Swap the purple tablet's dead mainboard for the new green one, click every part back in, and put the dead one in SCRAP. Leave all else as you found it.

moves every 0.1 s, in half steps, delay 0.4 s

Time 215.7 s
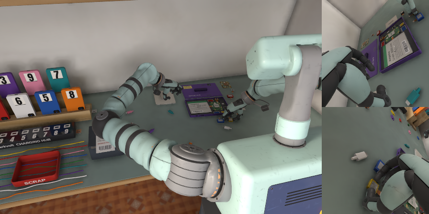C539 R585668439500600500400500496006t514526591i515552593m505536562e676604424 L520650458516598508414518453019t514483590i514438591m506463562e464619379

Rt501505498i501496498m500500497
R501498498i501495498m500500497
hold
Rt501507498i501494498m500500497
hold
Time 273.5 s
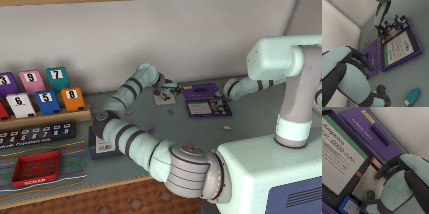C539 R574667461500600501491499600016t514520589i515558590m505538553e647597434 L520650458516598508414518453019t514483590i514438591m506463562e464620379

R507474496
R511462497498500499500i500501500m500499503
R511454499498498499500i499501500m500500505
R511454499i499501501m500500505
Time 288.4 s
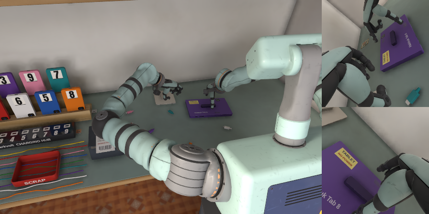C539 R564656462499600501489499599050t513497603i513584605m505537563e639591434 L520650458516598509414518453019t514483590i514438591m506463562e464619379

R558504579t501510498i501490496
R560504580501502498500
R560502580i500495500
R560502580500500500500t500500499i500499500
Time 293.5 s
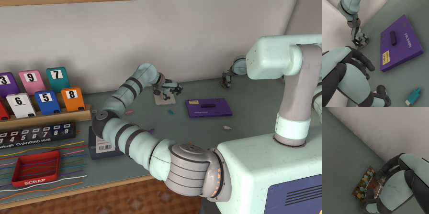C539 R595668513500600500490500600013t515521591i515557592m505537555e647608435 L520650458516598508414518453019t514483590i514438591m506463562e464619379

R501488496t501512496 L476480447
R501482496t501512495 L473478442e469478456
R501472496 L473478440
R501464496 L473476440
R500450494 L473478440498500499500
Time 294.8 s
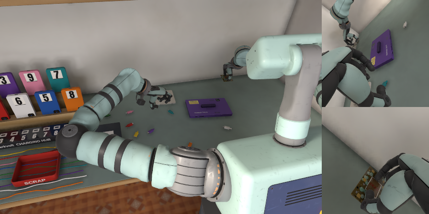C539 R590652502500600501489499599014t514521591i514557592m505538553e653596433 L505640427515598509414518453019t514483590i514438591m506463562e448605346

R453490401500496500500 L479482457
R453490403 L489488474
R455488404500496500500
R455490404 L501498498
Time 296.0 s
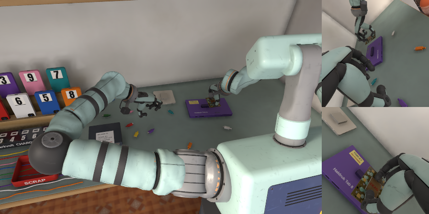C539 R560646440499600505481495598014t514521591i514557592m505538553e632578430 L497634411516598508414518453019t514483590i514438591m506463562e449591328

R464488417
R471490433500498500500
R478492452
R490494476499498502500
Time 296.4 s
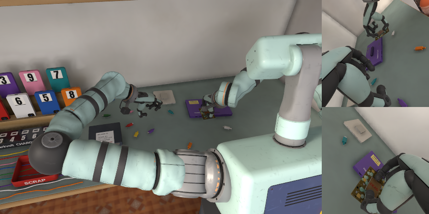C539 R550644419499600506479494597014t514521591i514557592m505538553e614570423 L497634411516598508414518453019t514483590i514438591m506463562e449591328

hold
R502498499
hold
hold
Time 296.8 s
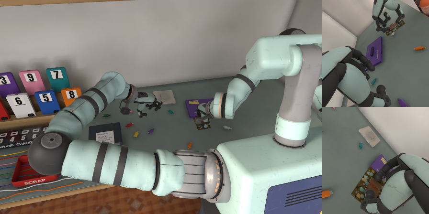C539 R543642406499600507477493597014t514521591i514557592m505538553e605566416 L497634410516598508414518453019t514483590i514438591m506463562e449591328

hold
B500502500
B500507500
B500513500
B500521500
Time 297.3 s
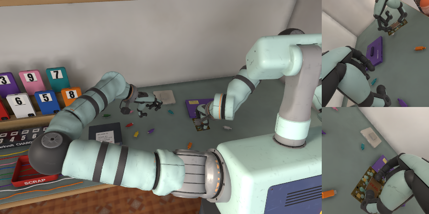C539 R543642406499600507477493597014t514521591i514557592m505538553e605566416 L497634411516598508414518453019t514483590i514438591m506463562e449591328

B500529500
B500536500
B500541500
B500547500
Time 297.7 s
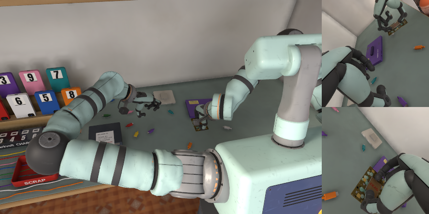C539 R540642405498600506477493597014t514521591i514557592m505538553e600566415 L493634410515598508414517453019t514483590i514438591m506463562e444591327

B500553500
B499558500
B499561500
B500565500
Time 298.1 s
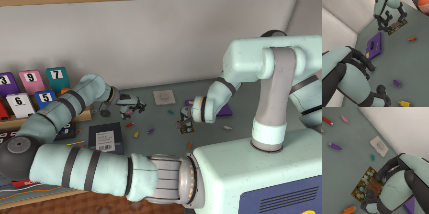C539 R523642401499600506477493597014t514521591i514557592m505538553e582566411 L477634406516598508414518453019t514483590i514438591m506463562e426591323

B500567500
B500569500
B500571500
B500571500
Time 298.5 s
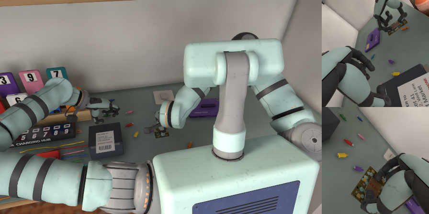C539 R498642395499600507477493597014t514521591i514557592m505538553e556566404 L452634399516598508414518453019t514483590i514438591m506463562e401591316

B499571500
B499570500
B500568500
B500565500
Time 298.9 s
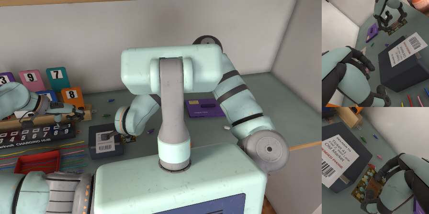C539 R469643388499600506477493597014t514521591i514557592m505538553e526566397 L422634392516598508414518453019t514483590i514438591m506463562e370591309

B500562500
B500558500
B500553500
B500547500
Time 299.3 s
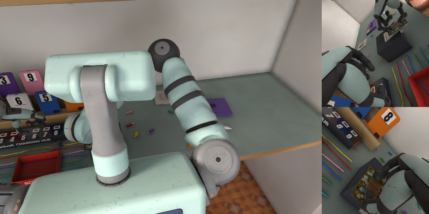C539 R439642380499600507477493597014t514521591i514557592m505538553e498566390 L392634385516598508414518453019t514483590i514438591m506463562e341591302

B500542500
B500536500
B500529500
B500521500
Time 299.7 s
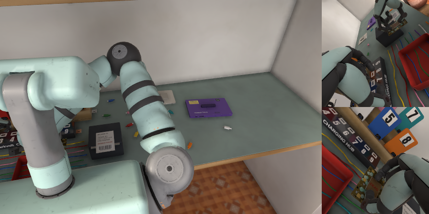C539 R415643375499600507477493597014t514521591i514557592m505538553e475566384 L368634379516598508414518453019t514483590i514438591m506463562e318591296

B500515500
B500508500
hold
hold
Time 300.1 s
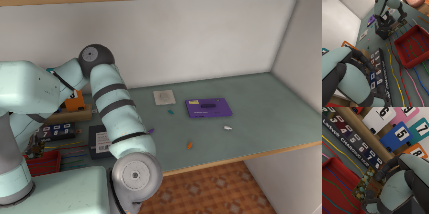C539 R400643371499600507477493597014t514521591i514557592m505538553e462566381 L354634375516598508414518453019t514483590i514438591m506463562e306592293

hold
hold
hold
hold
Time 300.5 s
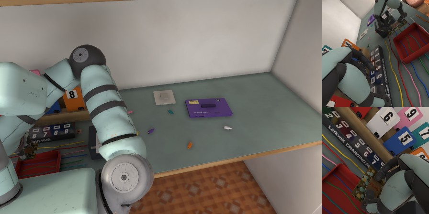C539 R398642371499600507477493597014t514521591i514557592m505538553e460566381 L351634375516598508414518453019t514483590i514438591m506463562e304592293

hold
hold
R502514499498500499500
R503532497496500499500
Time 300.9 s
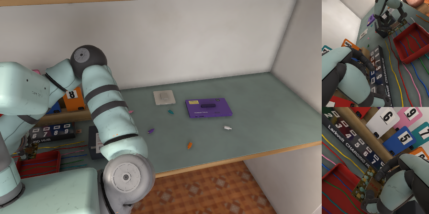C539 R398642370499600507477493597014t514521591i514557592m505538553e460566381 L351634375516598508414518453019t514483590i514438591m506463562e304591293

R503552497494498500500
R502566499492498500500
R503570497
R503564497496500499500e486556519
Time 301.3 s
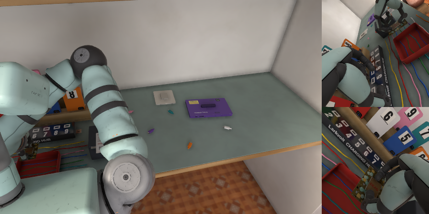C539 R398645370499600505477495597014t514521591i514557592m505538553e458569382 L351634375516598508414518453019t514483590i514438591m506463562e304591293

R503548497
R502532499
R502518499
R502508499
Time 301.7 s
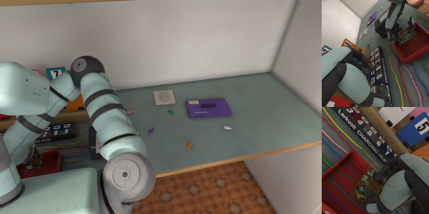C539 R398661370500600500476500597014t514521591i514557592m505538553e455580385 L351634375516598508414518453019t514483590i514438591m506463562e304591293

R502502499
hold
hold
hold
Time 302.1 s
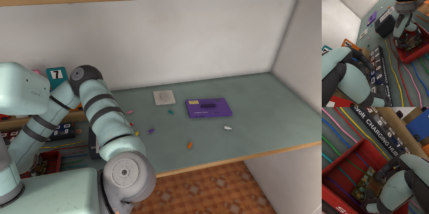C539 R398667370500600500476500597014t514521591i514557592m505538553e453584386 L351634375516598508414518453019t514483590i514438591m506463562e304591293

hold
hold
R502498501
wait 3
R502496499t500506498i501494498
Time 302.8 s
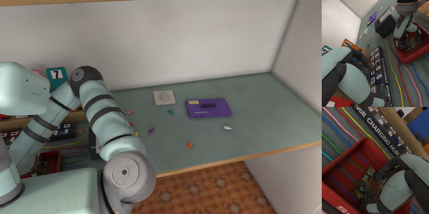C539 R398667370500600500476500597014t514521591i514557592m505538553e454584386 L351634375516598508414518453019t514483590i514438591m506463562e304591293

R502494499t500501500i500499500
Rt500499500i500501500
R502490499t500498500i500502500
R502478499t500497500i500503500
R502462499t499495500i499505500m500499504
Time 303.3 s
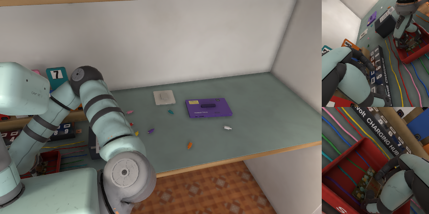C539 R398667370500600500476500597014t514521591i514557592m505538553e454584386 L351634375516598508414518453019t514483590i514438591m506463562e304591293

R502440499m500500505
R505424497m500500505
R522424502m500500505
R540434507m500499504
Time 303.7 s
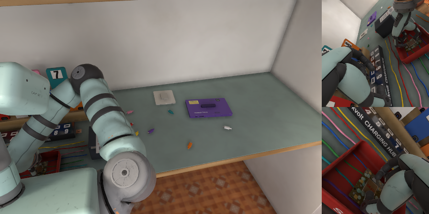C539 R398661370500600500476500597019t514517591i514561592m505537555e455581386 L351634375516598508414518453019t514483590i514438591m506463562e304591293

R545452509i500500499m500499504e555476510
R543470510500500500500
R526486505
hold
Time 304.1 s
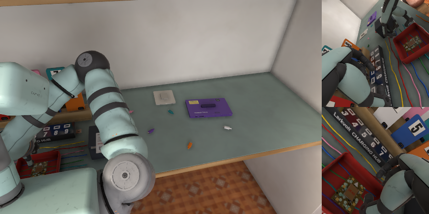C539 R402647371500600500476500597022t513516591i513563592m505537560e464569385 L351634375516598508414518453019t514483590i514438591m506463562e304591293

hold
hold
hold
hold
